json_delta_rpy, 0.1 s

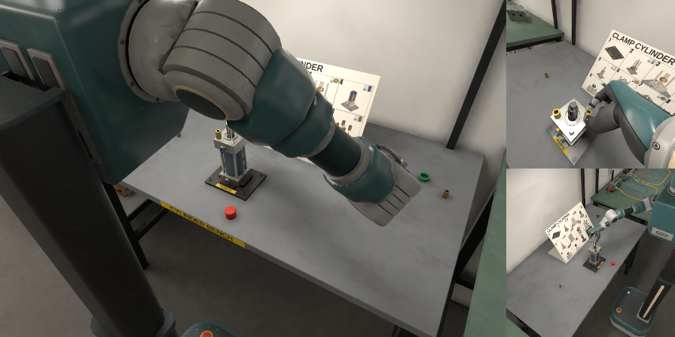R 434 85 191, -17 40 -90, 92 38 0, 1, tips 13 34 124, 16 55 125, 7 45 63, -10 43 56, -22 42 51. Base. Camera -219 -387 771, 61 42 -67, 52 -85 -6

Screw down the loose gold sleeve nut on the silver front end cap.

{"arm": {"position": {"x": -0.1, "y": 0.4, "z": -0.2}, "rotation": {"roll": 0.2, "pitch": 0.1, "yaw": 0.0}, "grip": 0.00}}
